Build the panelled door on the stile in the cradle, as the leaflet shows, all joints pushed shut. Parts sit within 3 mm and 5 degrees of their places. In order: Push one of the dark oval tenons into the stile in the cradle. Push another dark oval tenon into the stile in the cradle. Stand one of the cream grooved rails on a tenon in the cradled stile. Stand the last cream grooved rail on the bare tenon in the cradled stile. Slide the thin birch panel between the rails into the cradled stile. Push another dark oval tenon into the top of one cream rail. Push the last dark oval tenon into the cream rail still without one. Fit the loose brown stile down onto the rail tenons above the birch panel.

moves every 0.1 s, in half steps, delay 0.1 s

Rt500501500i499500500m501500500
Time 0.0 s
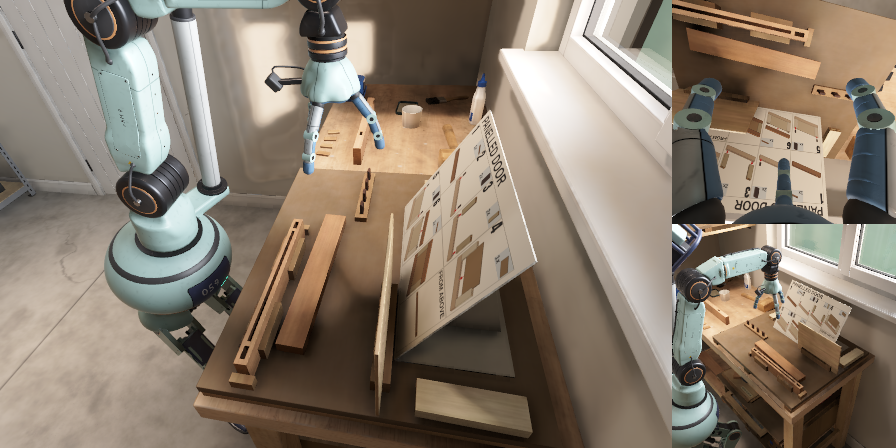C541 R496581398499600500550500586142t500418647i571541647m429541647e411525417

R504510508500508500500t500512500i490494500m510494500
R510526520500522500500
R520550536500538500500t500510499i491495499m509495499
R528572552500554500500t500507499i491495499m509495499
R532586563500568500500t500506500i490495500m510495500
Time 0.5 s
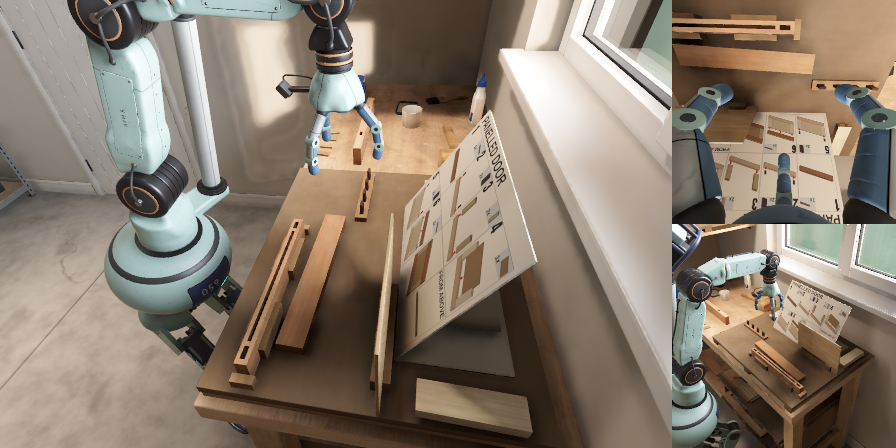C541 R499589403499600500568500573122t500431647i559534647m441534647e413525417

R534592567501574498500t500506500i490494500m510494500
R535602571501578498500t500506500i489494500m511494500
R534604570501580498500t500507500i490494500m510494500
R531598560501574498500t500508500i490494500m510494500
R526588548500566497500t500508500i490494500m510494500
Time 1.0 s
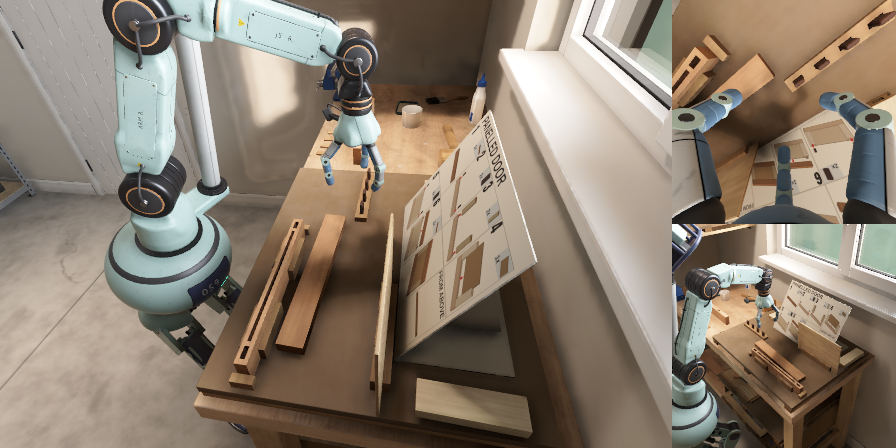C541 R508616422499600500599501512091t500441646i544526647m456526647e423529419

R515570530500546497500t500509500i490494500m510494500
R506554515501524498500t500509500i490494500m510494500
R502536504503512500500t500511500i490494500m510494500
R500514500t500512500i490494500m510494500
R500502500t500512500i489494500m511494500
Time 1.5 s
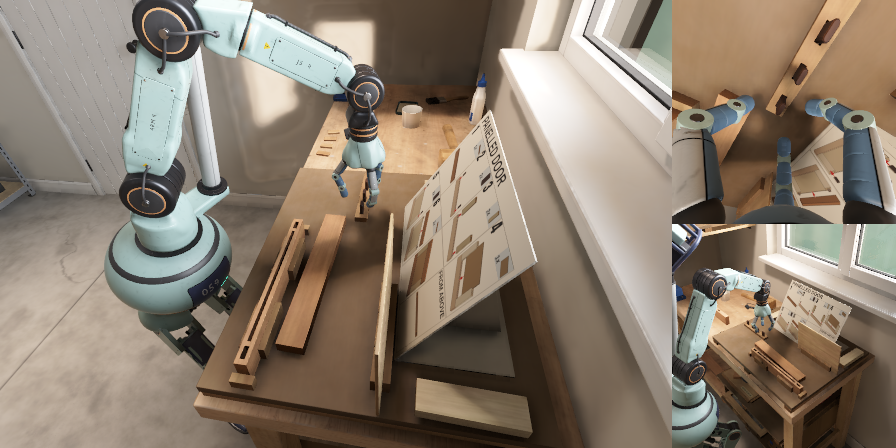C541 R510631428500600500598500481059t500456647i529517647m470517647e432532420

R500500500t500512500i495497500m505497500
Rt500512500i495497500m505497500
Rt500512500
Rt500506498i489493496m511493496
Rt500518491i473485484m527485484
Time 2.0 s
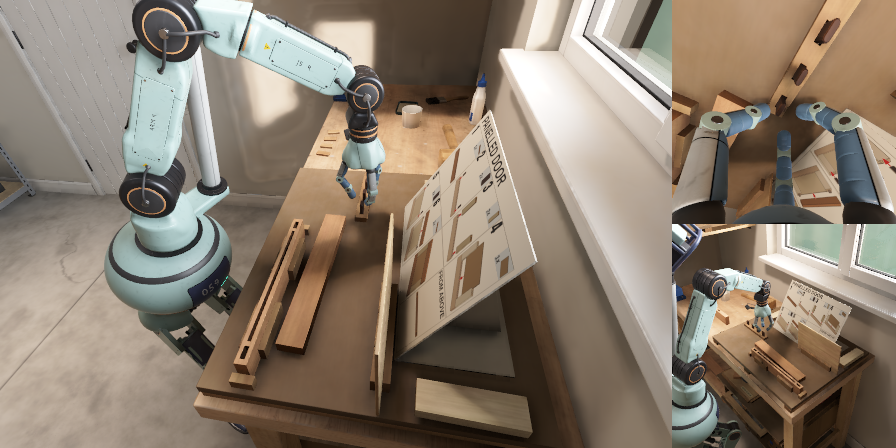C541 R510631428500600500598500481032t500475647i521512647m479512647e432532420

R500504500t500504499i495497498m505497498
R500516500500498500500t500511497i491495495m509495495
R500528500500496500500t500492505i513509507m487509507
R500530500
R500526500
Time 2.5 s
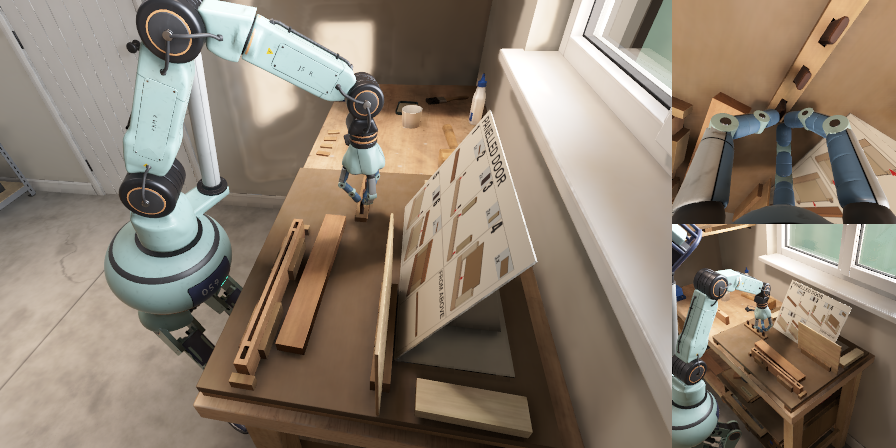C541 R510635428500600500599500483013t500482644i511507643m489506643e433533420

hold
R500504500
Rt500503500i498498500m502498500
Rt500505500i496497500m504498500
Rm504498500
Rt500505500i496498500m504498500
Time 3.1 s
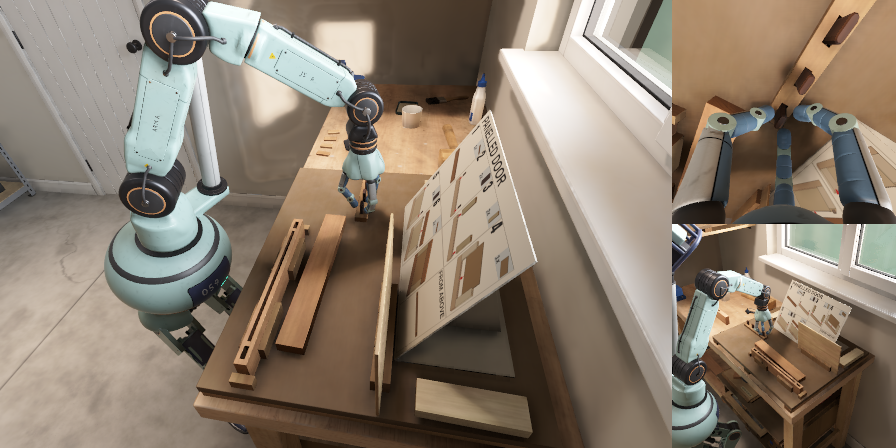C541 R510638428500600500599500483024t500480646i517510646m483510646e434534420

Rt500505500i496498500m504497500
Rt500505500i496498500m504497500
Rt500505500i496498500m504497500
Rt500505500i496498500m504498500
Rt500501499i498499499m502499499
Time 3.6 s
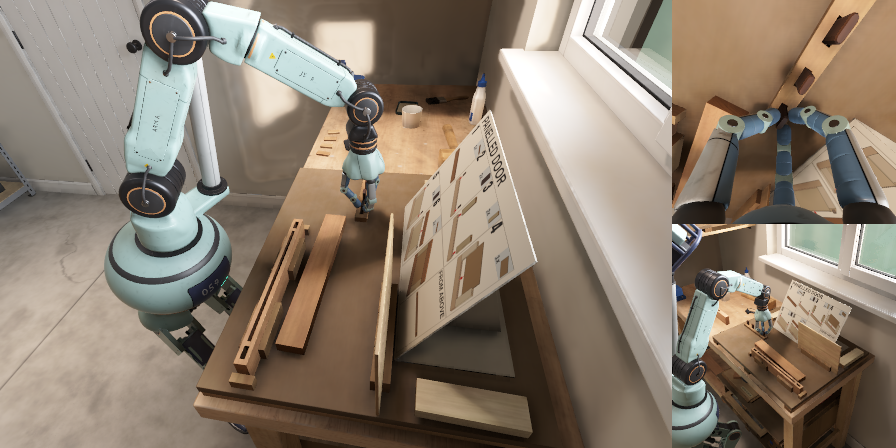C541 R510638428500600500599500483012t500487647i512507647m488507647e434534420

Rt500505497i494496496m507496496
Rt500509495i489493493m511493493
Rt500511494i488492492m513492492
Rm510492493
Rt500512494i492492495m505492496
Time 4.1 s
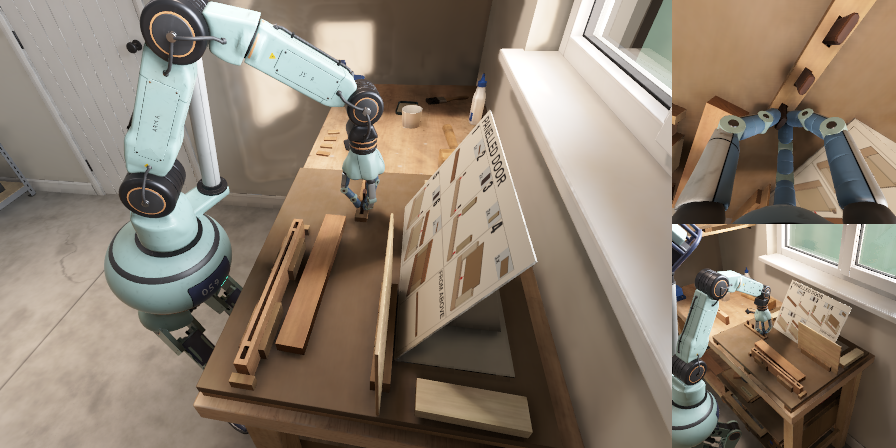C541 R510638428500600500599500483005t500487646i508506645m494506644e434534420

Ri493492495
Rt500510495i495492496m503493497
Rt500508496i497493497m500494498
R500498500
R498480499t500510496i498494498m500494499
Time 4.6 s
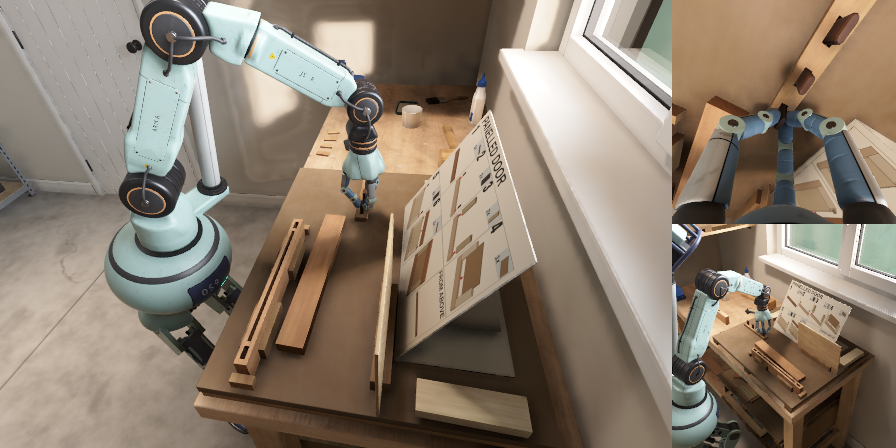C541 R510638428500600500599500483005t500487646i508506645m494506644e434534420

R495456496t500511495
R477442487
R456438475
R431442458500502503500
R411448445t500512494i498493497m500493498
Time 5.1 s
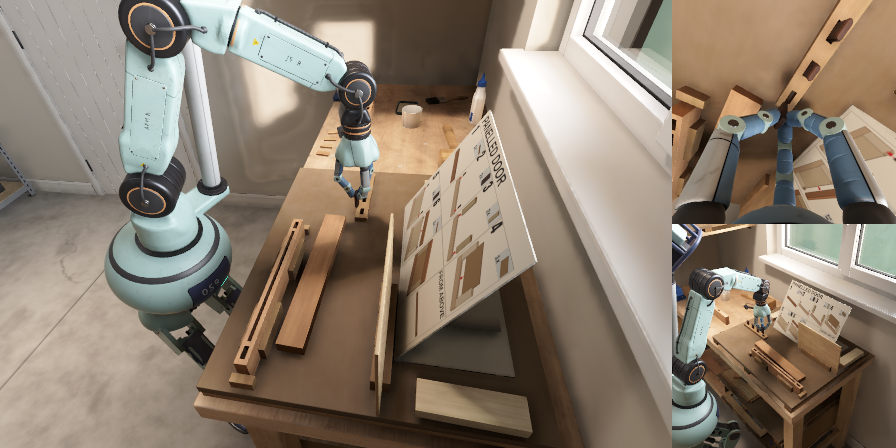C541 R506627425500600500599500483005t500487647i508506645m493505645e425529419

R399458438
R396468438i497492497m501492498
R413486449t500513493i496491496m502491497
R431506461499502504500i496490496
R453524476
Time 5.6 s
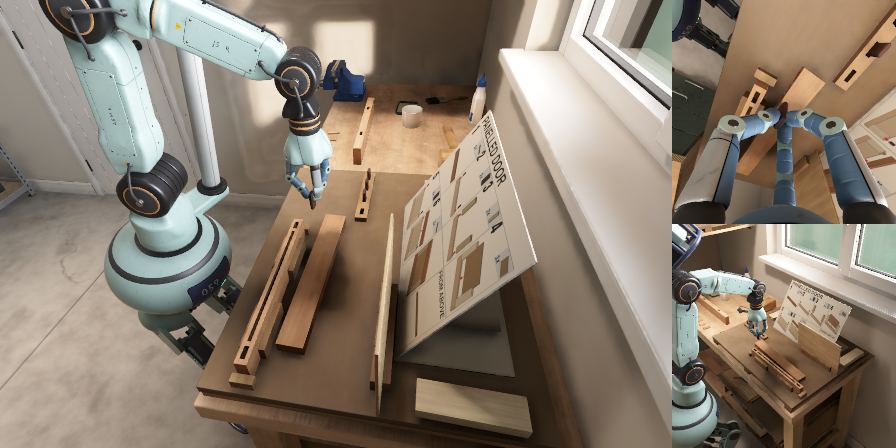C541 R480617410500600501598500482005t500487647i508505645m493505645e400523419

R473534489
R487526497t500513493i498492497m500493498
Rt500511494i500494498m499495499
R500502500t500511495i500494499
hold
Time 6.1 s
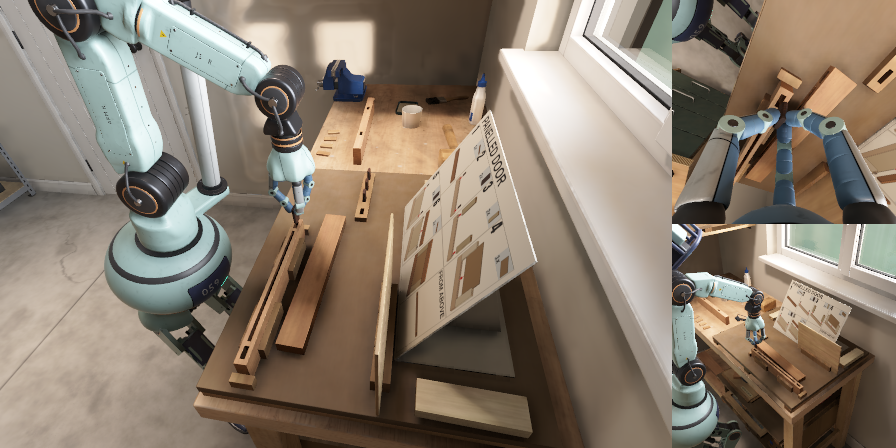C541 R473622406498600501598502481005t500486647i508505645m493505645e396523420

Rt500511494
R499502502498494499500
R498506503497488500500
R496508502499484502500
R496510502499484502500
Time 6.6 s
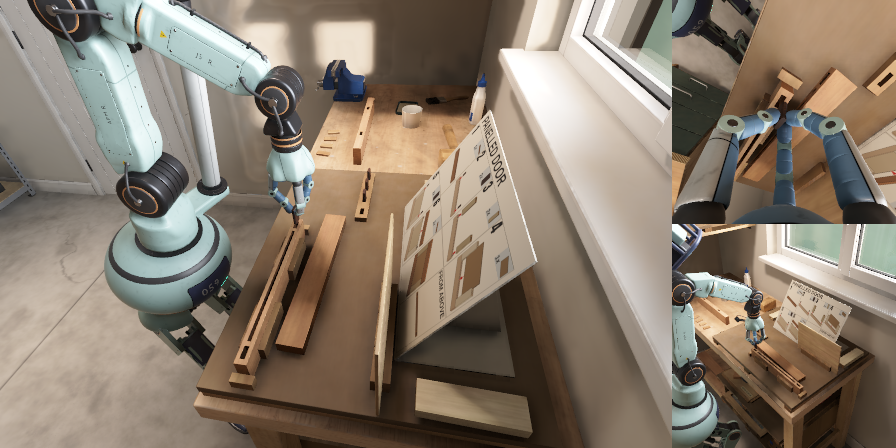C541 R473623407498600500599502486005t500486647i508505645m493505645e396523420

R497510500499488502500
R499510502
R500514500
R500516500
R500512500
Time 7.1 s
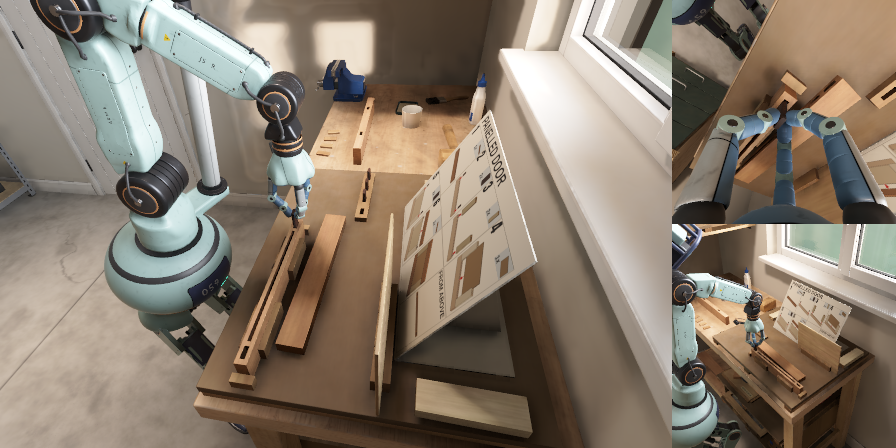C541 R472626407497600499600503494005t500486646i508505645m493505645e398523419

Rt500512495i498492497m500494499
Rt500513494i496491496m502493498
Rt500514493i495490495m503492497
hold
R500502500i496490496m502492497
R500498500t500512494i495494497m503495498
Rt500505498i499496499m501497499
Rt500499500i501500500m499500500
Rt500497500i502501500m497501500
Rt500496500i504502500m496502500
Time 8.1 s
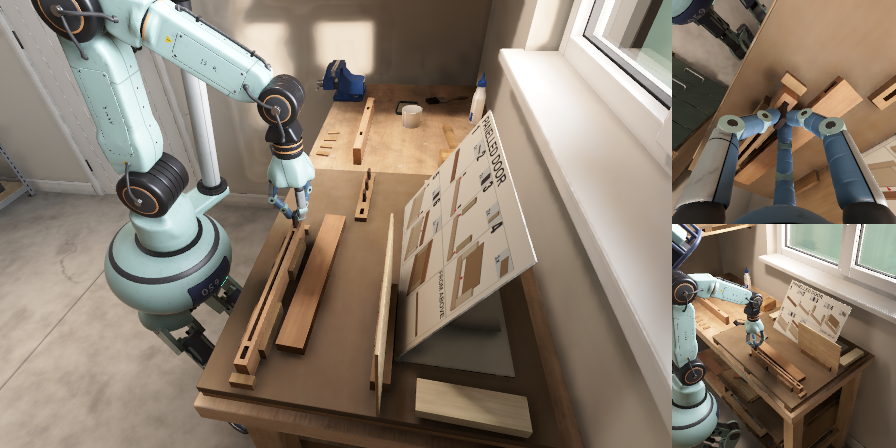C541 R472627407497600499600503494007t500486647i508506645m493505645e398523419

hold
Rt500499500
Ri503501500m497501500
Ri503501501m496501501
R500486500i503501501m496501501
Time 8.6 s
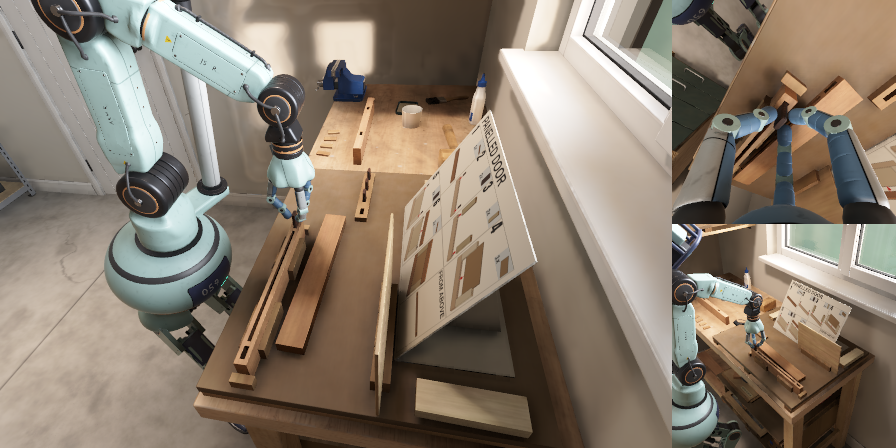C541 R472627407497600499600503494015t500482647i513508645m488508645e398523419

R500470500t500504500i499499501m500499501
R498472499500502500500t500505500i497498501m503499501
R497484500500506500500t500505500
R497494500501510498500t500505500i496497500m504498500
R496498499502510497500t500502499i497498498m502498499
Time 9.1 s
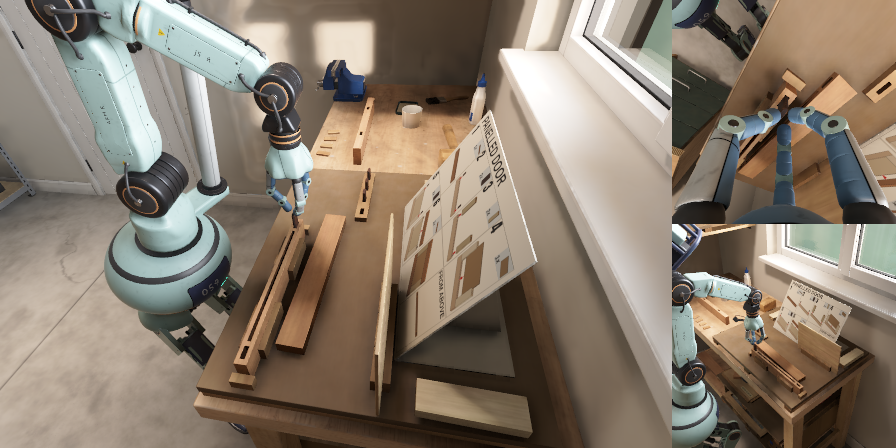C541 R472622407497600499600502491011t500487647i512507647m488507647e395522420

R493500499502510497500t500506497i492495496m507496496
R494500501501510498500t500501499i498499499m501499499
R497504500501508498500t500504499i495497498m505497498
R497510500501506498500t500507497i492495495m508495496
R497516500t500509495i489494493m511494493
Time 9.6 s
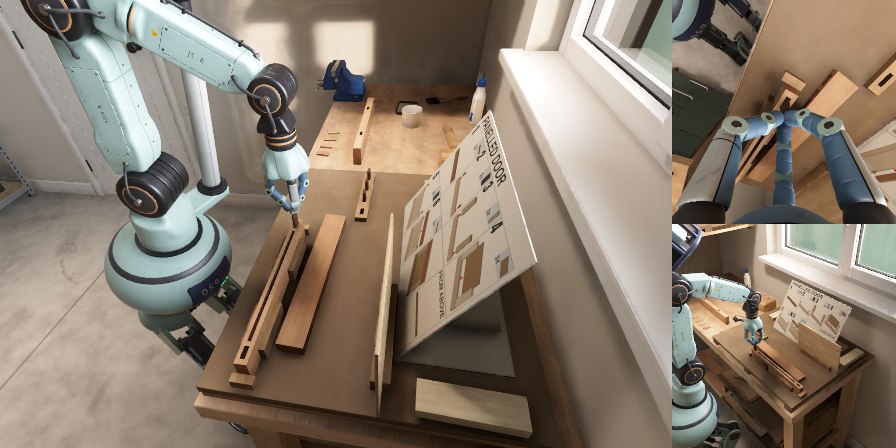C541 R471622407500600501598500482000t500492645i507504645m493504645e393522420

R500518500t500498501i502502502m498501502
R500520500t500497502
R500526500i503502503
R500528500i504503503m497502503
R500530500m497503503
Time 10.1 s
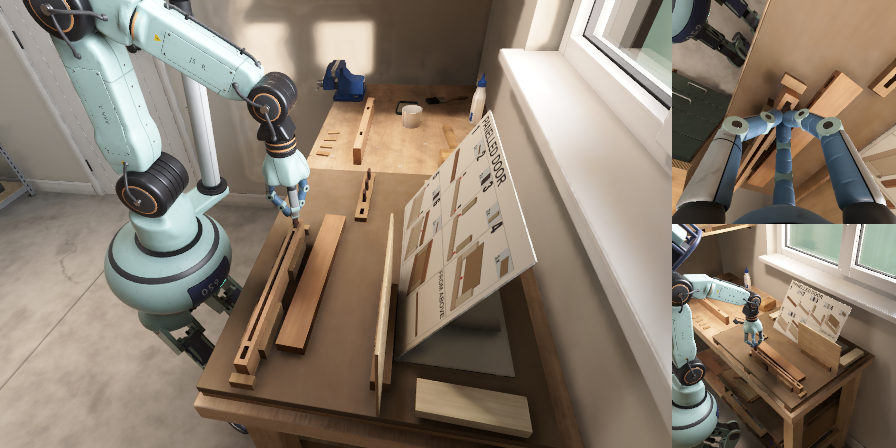C541 R470626407500600501598500481000t500490647i506503644m494503644e394522420

R499532502i505504504m496503504
R499530502i506505504m495504504
R497532500i506506505m494505505
Ri507507506m493506506
Rm493507506
Ri508508507m492508507
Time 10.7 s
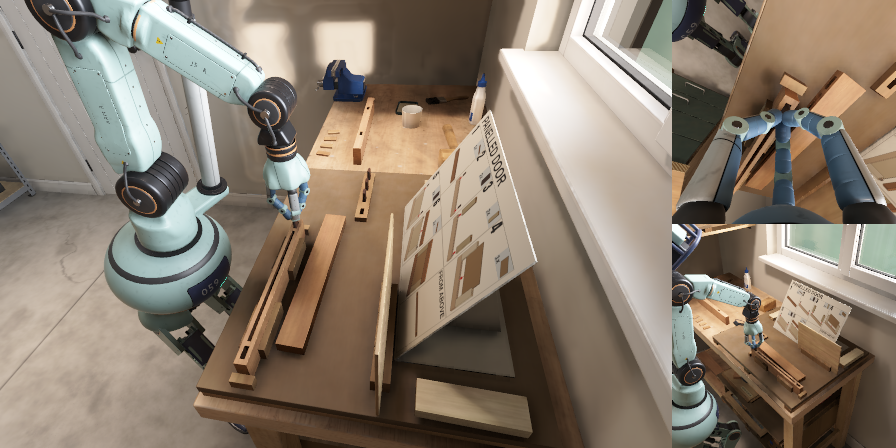C541 R471627407501600501598499481000t500489647i507502644m494502644e395522420

R499530502i508509507m491508507
R499512502i509509507m491509507
R500488503t500497499i513512507m486512507
R513470510t500488499i523516505m477516505
R528460522t500488500i514508500m484509501
R552466541i504500497m496500497
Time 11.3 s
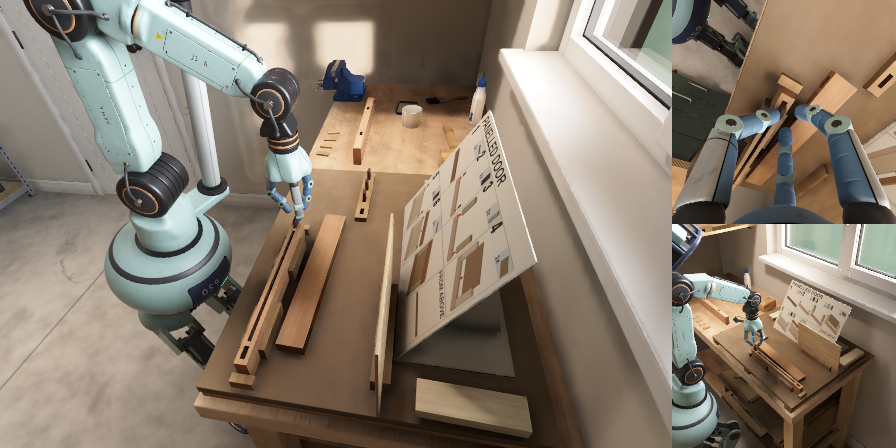C541 R472623409500600501598500481031t500482646i522515650m478515650e394522420

R578478559i496496497m504496497
R594492572i496496498m505496497
R599502575498500499500
R599510578
R599518578m501499500
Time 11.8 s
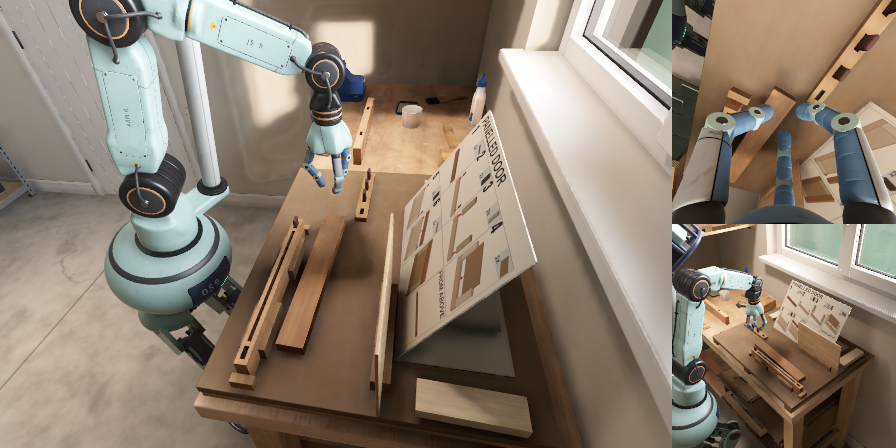C541 R495619426499600499598501481031t500477647i521512647m479512647e411525419

R586528565
R567538550
R540542529
R519542512
R505530504
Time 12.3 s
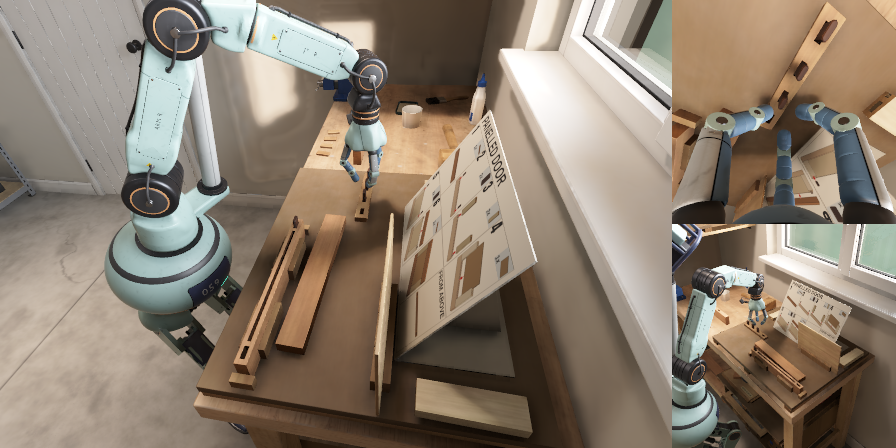C541 R513628440499600499598500481030t500477647i521512647m480512647e433533424

hold
hold
hold
R501514498
R498528499502498501500
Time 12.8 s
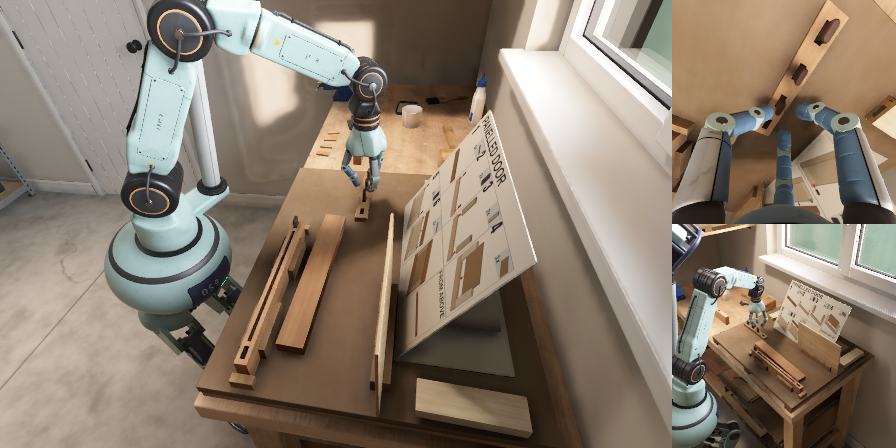C541 R513631440500600500598500481030t500477647i521512647m480512647e434534424

R500532500
R500530500
R500518500
hold
hold
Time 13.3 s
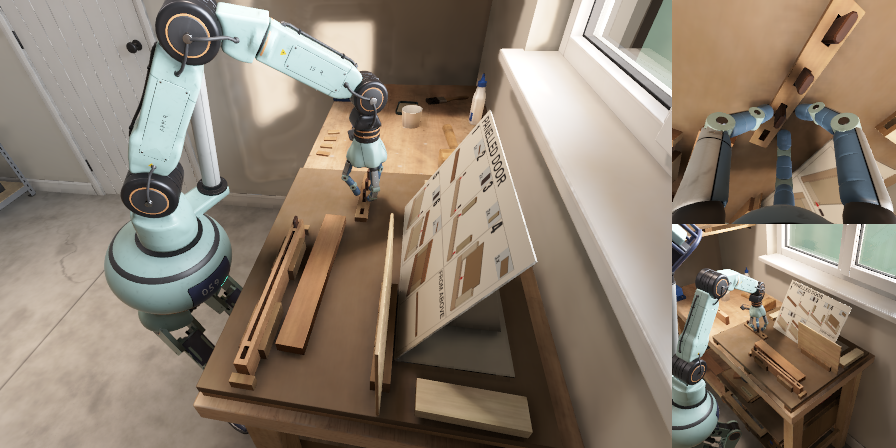C541 R513638440499600500598501482030t500477647i521512647m480512647e437535424

Rt500505500i495497500m504497500
hold
Rt500505500i495497500m504497500
Rt500505500i495497500m505498500
Rt500505500i495497500m505498500
Rt500505500i495497500m505498500
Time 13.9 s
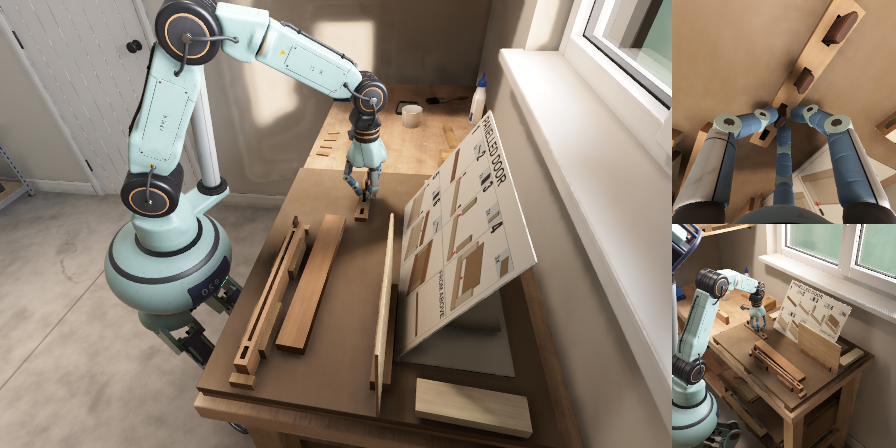C541 R513638440499600500598501482017t500484647i514508647m486508647e437535424

Rt500505500i494497500m505497500
Rt500501500i497498500m505497500
Rt500504498i495497497m504497497
Rt500508495i491494493m508494494
Rt500513493i487491491m512492491
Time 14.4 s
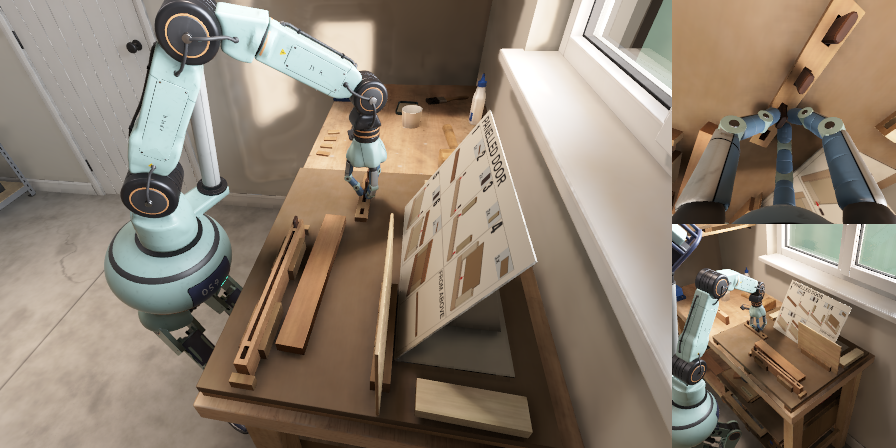C541 R513638440499600500598501482009t500487647i510506647m490507647e437535424

hold
Ri491491494m507492495
Rt500511494i492491494m505492496
hold
hold
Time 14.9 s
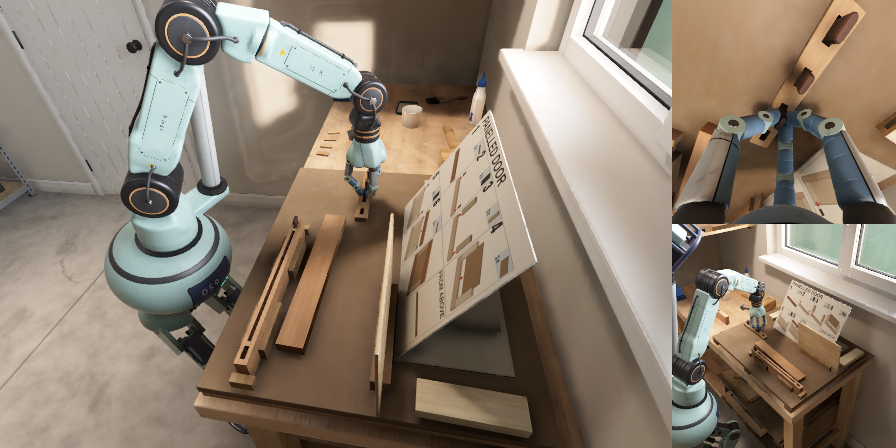C541 R513638440499600500598501482005t500487647i507506645m494506644e437535424

R498478496t500509496i497493497m501494499
R496458489i497492497m500494499
R485454470
R474460446t500511494
R462464419500498500500
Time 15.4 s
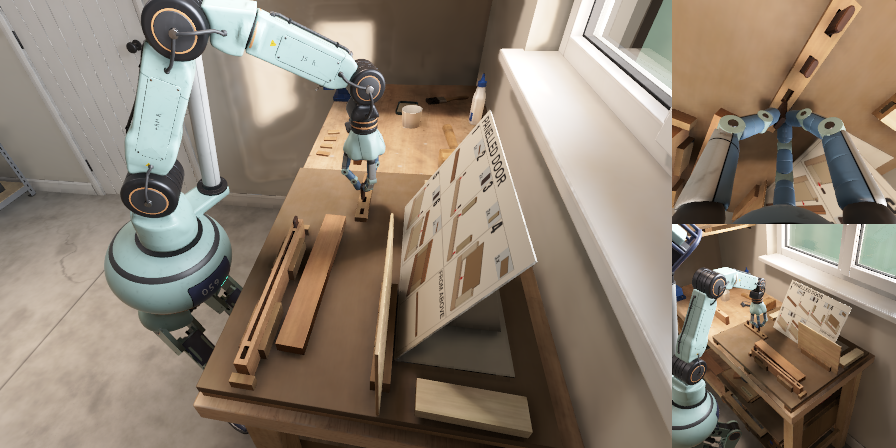C541 R511630435500600500598500482005t500486647i508505646m493505645e433533423

R453470402499498502500
R451476395
R450480392t500512494i496491496m502493497
R449482391t500514493i495490495m503492496
R447482389499498502500i494489494
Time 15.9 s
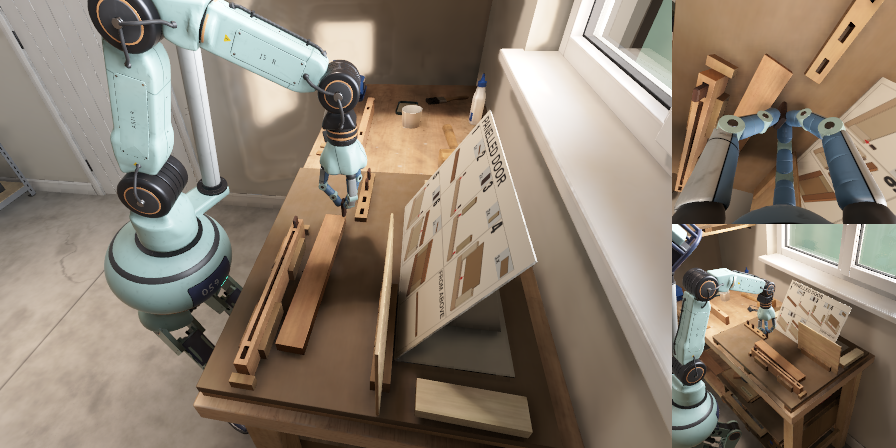C541 R498623408500600501599501483005t500486647i508505645m493505645e419527417

R449484391i495489495
R449486391498498503500m502492497
R449488391
R450488389
R448490388
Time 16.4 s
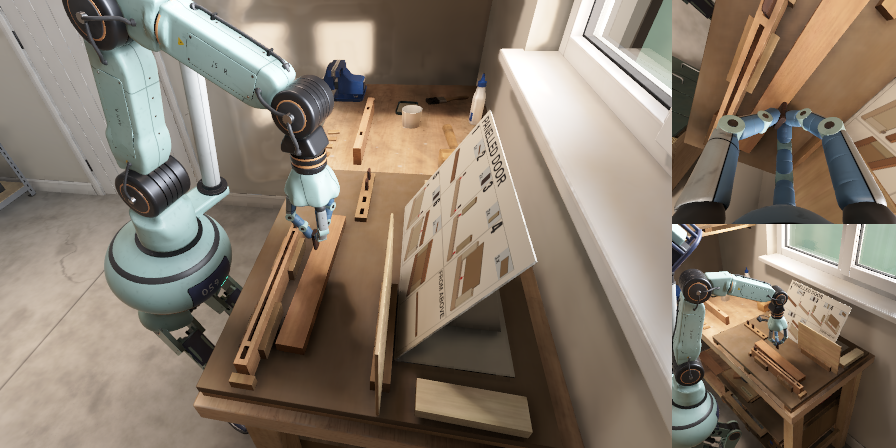C541 R484619378499600501599501485005t500486647i508505645m493505644e412525415

R447492389
R449492391498498503500m501492498
R448494388
R447498389
R447502392
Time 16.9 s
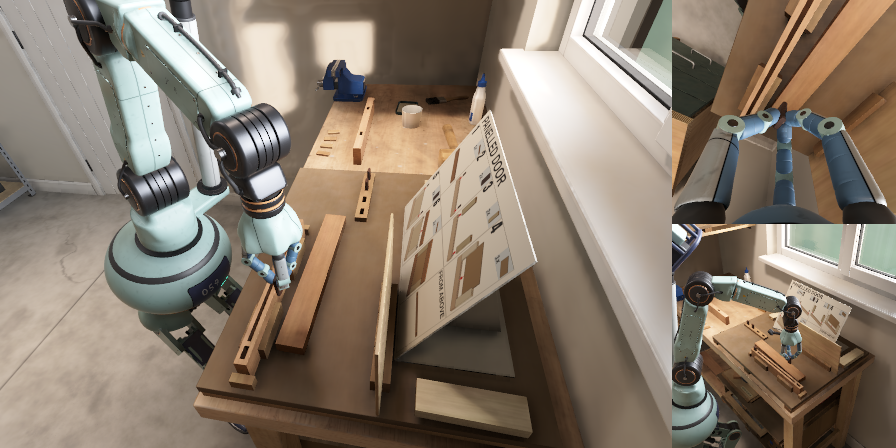C541 R470616348498600501599502486005t500486647i507505645m493504645e413527409

R453508407
R463518427
R473528453
R481532475498498503500t500513494i497491497m500494499
R492522491t500512494i498493497m499495499
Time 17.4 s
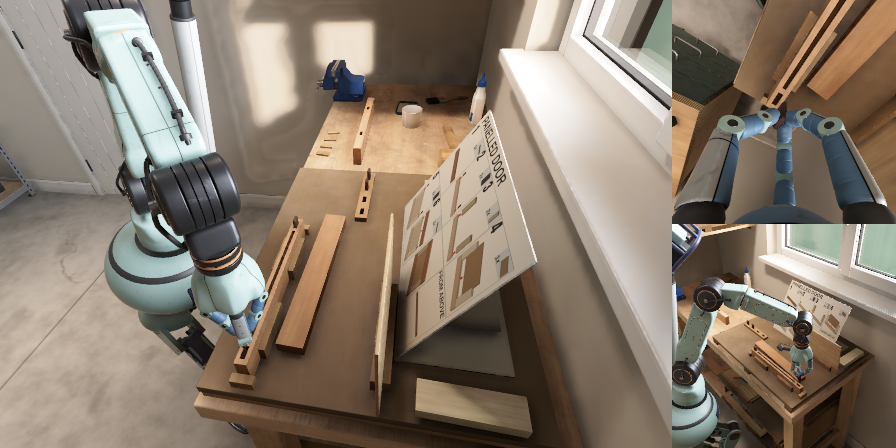C541 R459621329498600501599502486005t500486647i507505645m493504645e416530399

Rt500511495i499493498
hold
Rt500512494
hold
R498508503503494500500
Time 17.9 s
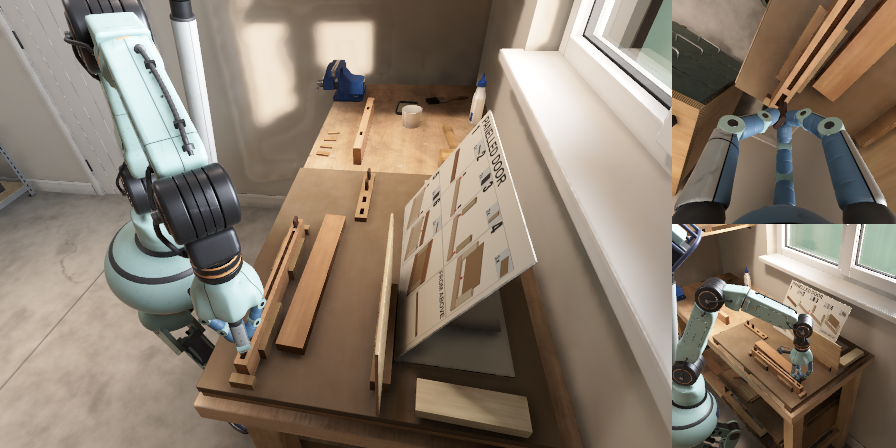C541 R458622328497600500599503486005t500486647i508505646m493505645e417531398

R496514505504490501500
R498514503
R499514502500498500500
R500514500500498500500
R500516500
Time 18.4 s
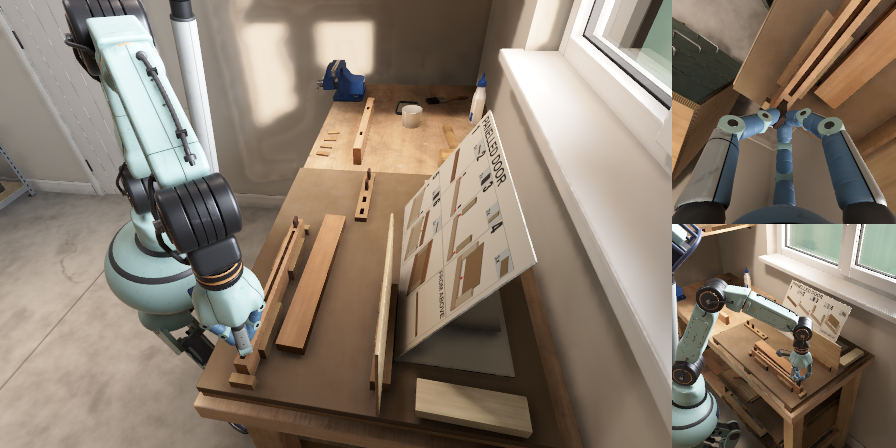C541 R458626329497600501600503491005t500486647i508505646m493505645e417531397

hold
R500506500i497492497m500494499
Rt500513493i496491496m501493498
Rt500515492i495490495m503492497
Rm502492497
R500502500
R500500500t500511495i496494497m502495499
Rt500504498i499497499m500498499
Rt500499500i501500500m499500500
R500500500t500497500i503501500m497501500
Rt500496500i504502500m496502500
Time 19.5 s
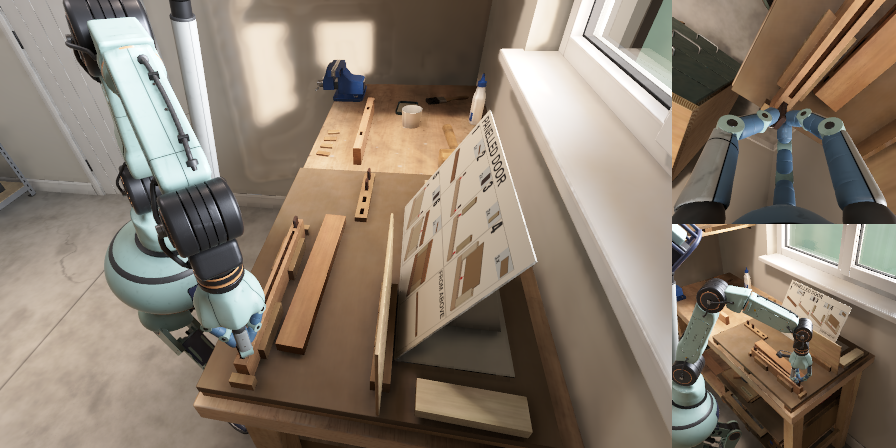C541 R458627329496600501600504492006t500485647i508506646m493505645e417531397

hold
Rt500499500m497501500
Ri503502501m497501501
R501496498i504501501m496502502
R500482500i504501501
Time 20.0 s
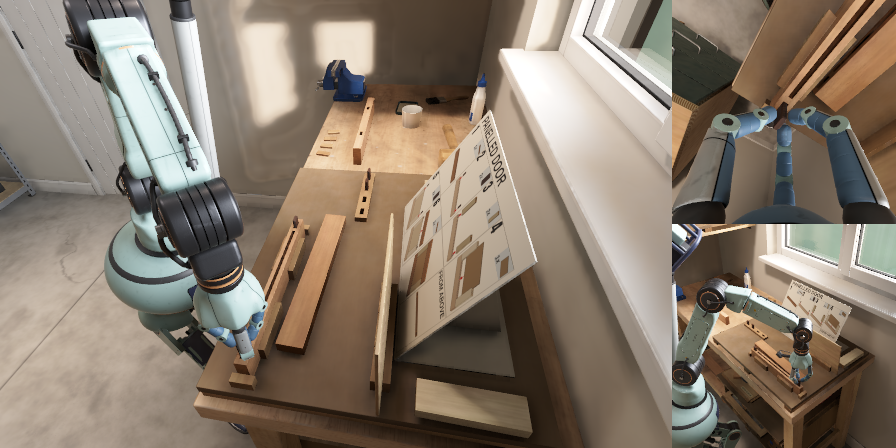C541 R458627329496600502600504492015t500482647i512508646m488507645e417531397

R500468500500502500500t500506500i497497501m502498501
R497474500501504498500i496498500
R494488501500506497500t500506500i495497500m504497500
R493496499500510497500t500503499i497498499m503499499
R493500499498510496500t500506497i493496496m507496496
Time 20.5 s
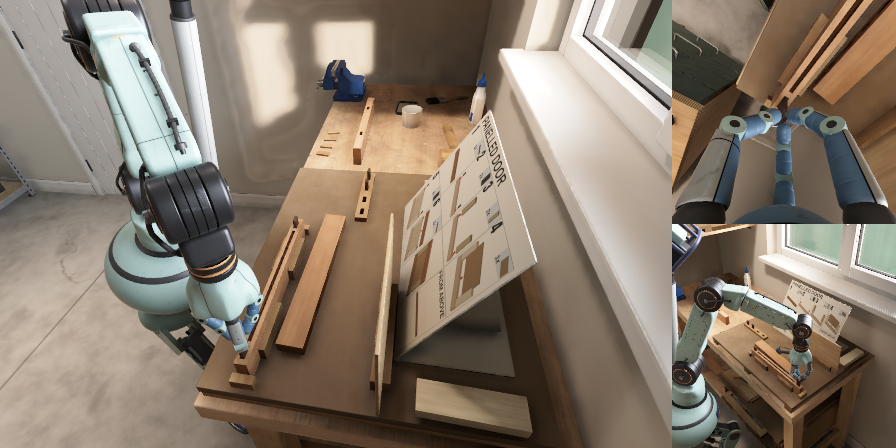C541 R457622329498600501599502488008t500488647i510506647m489506647e416530399

R493504499498510496500t500503499i497498499m503498499
R494508501500508497500t500506498i493496497m507496497
R497514500t500508496i490494494m510495494
R500518500500502500500t500498501i502501501m498501501
R500520500i503502502
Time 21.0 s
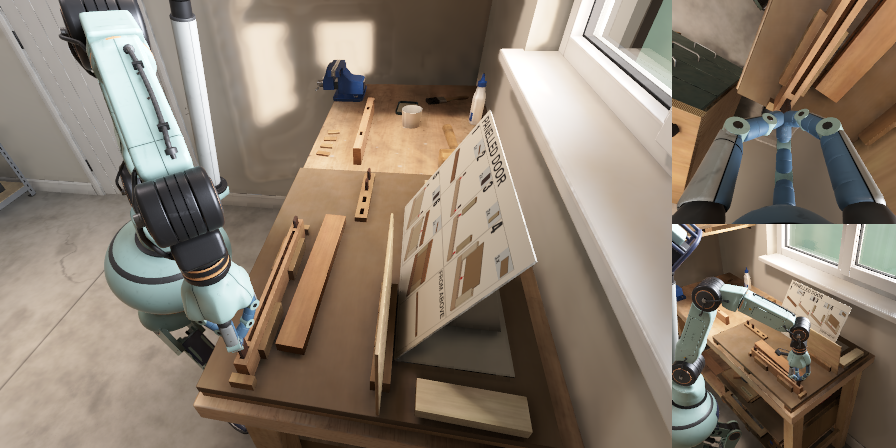C541 R456624329501600501598500481000t500492645i506503644m494503644e415530399

R499526502m498502502
R500530500i504503503m498502503
R500534500
R500534500m497503503
R499534502i505504504m496503504
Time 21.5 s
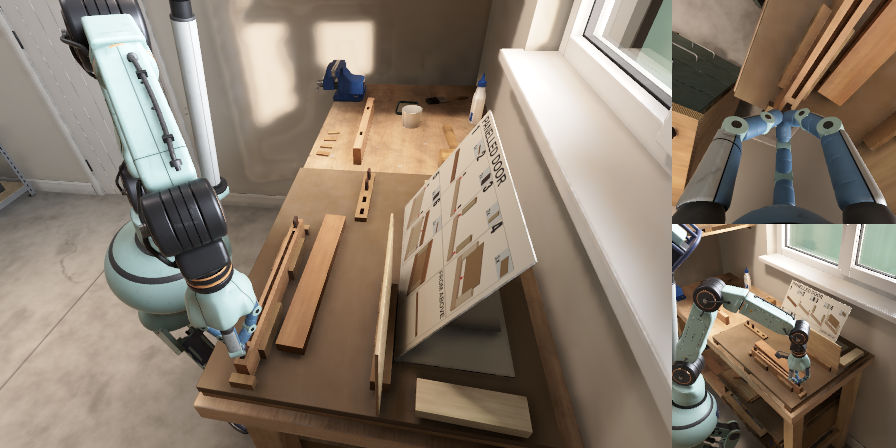C541 R456627329501600500598499481000t500489647i507503644m494503644e416530398

R499532502i505505504m495505504
Ri505506505m495505505
Ri506507506m494506505
Rm494506506
R499528502i507508506m493507506
R499510502i508509507m493507506
R499488504t500494500i514512506m486511506
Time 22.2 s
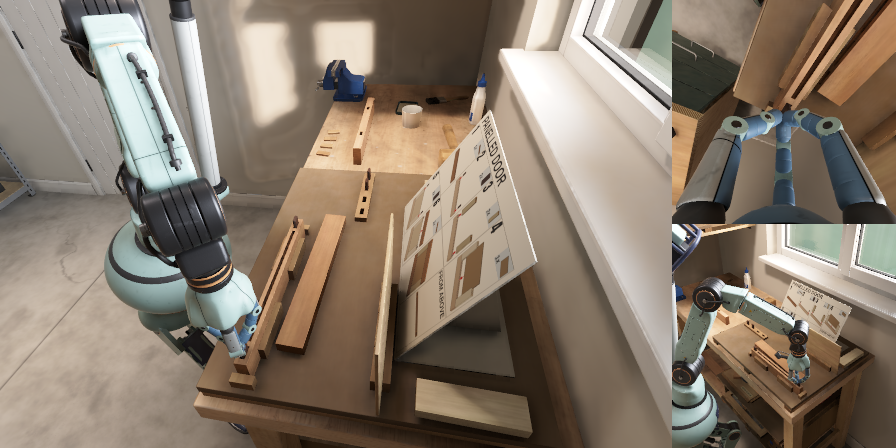C541 R456627329501600500598499481001t500489647i506503645m493503645e416530398

R497470520502506501500t500482500i527518504m473517504
R495460542500514500500t500471500i531518498m468518498
R490464574500520500500t500468500i526513497m474514497
R488476600500524500500i515506497m485507497
R488488613500528500500i506501498m495502498
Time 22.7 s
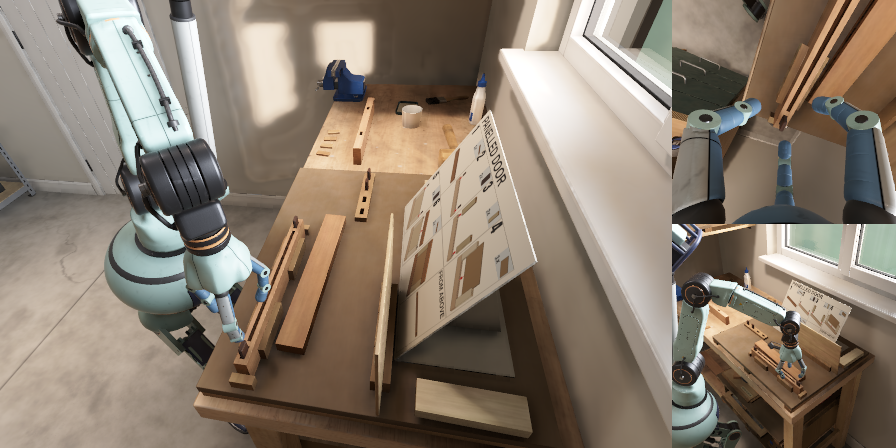C541 R454620341501600500595499469075t500457647i540525648m460524648e411527408

R487494620502530501500m499500499
R489498624502530501500
R493500625503528500500
R507500623503528500500
R523502620503530500500
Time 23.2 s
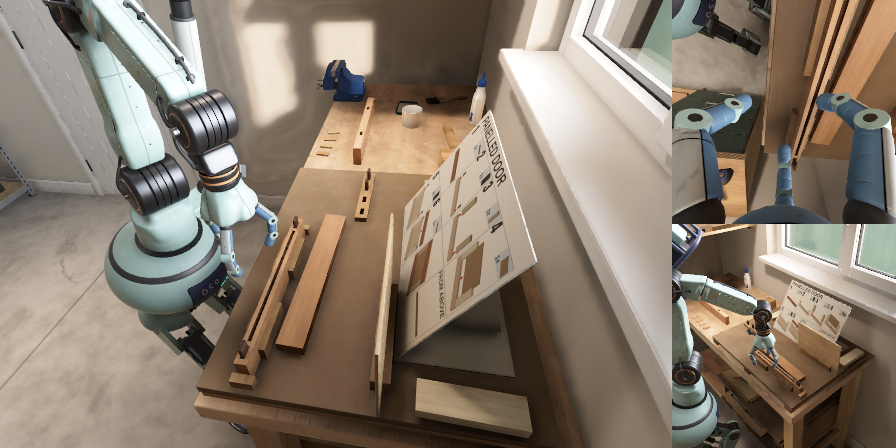C541 R452618374500600499583499445083t500451647i543524646m457525646e394522428

R544502616503530500500
R558502607503530500500
R574502599503530500500
R587500594503530500500
R594500584504530498500
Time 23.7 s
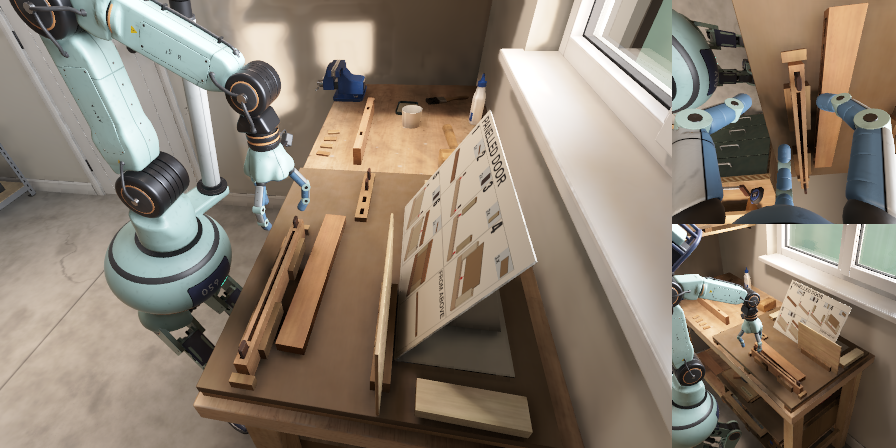C541 R466619403499600499564500423083t500451647i543524646m457525646e387522423

R600502576502530497500
R605500570501528498500
R610500567501528498500
R614502562501530498500
R615502558502530497500
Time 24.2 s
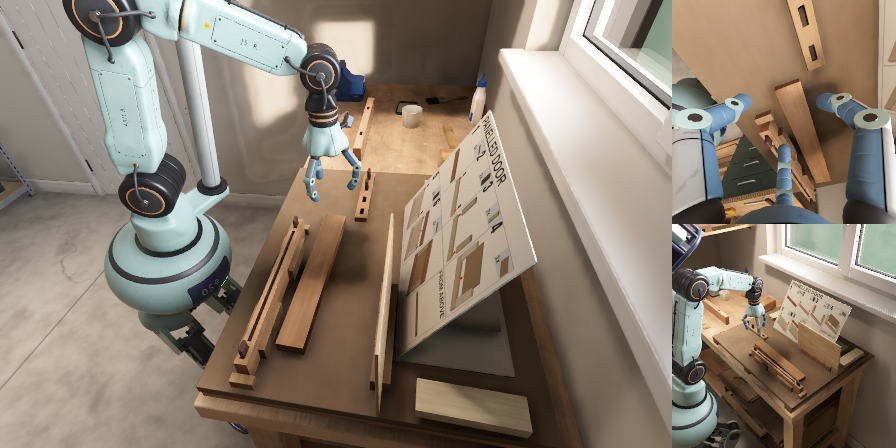C541 R493619423499600499541499409083t500451647i543524646m457525646e409525418

R617502555502530497500
R616502553501530498500
R617506555501530498500
R617510555501530498500
R614514552501530498500
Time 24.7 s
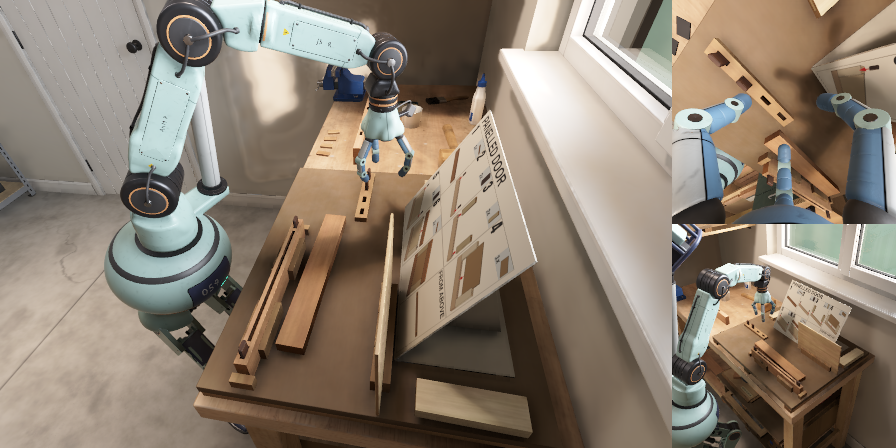C541 R524619438499600499514500401083t500451647i543524646m457525646e438536424

R614518552501530498500
R602526548500526497500
R590534541500524497500
R563538530501520498500
R538538517501514498500
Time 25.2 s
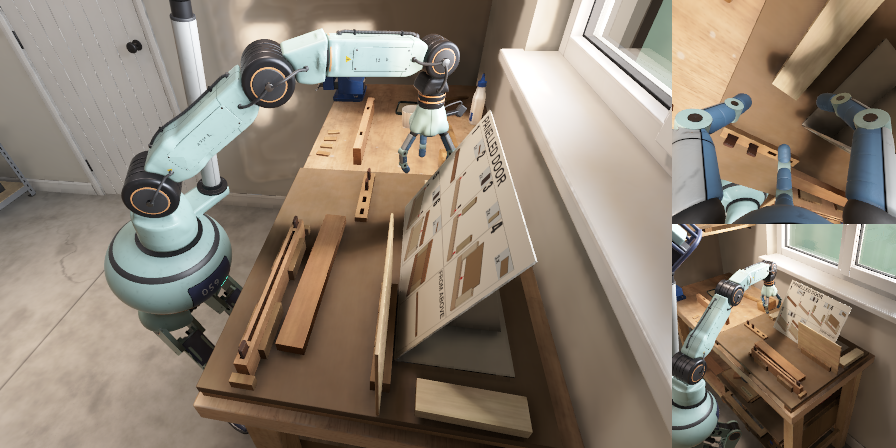C541 R551626450499600499488499401083t500451647i543524646m457525646e464560434

R517522508
hold
hold
hold
B501502498
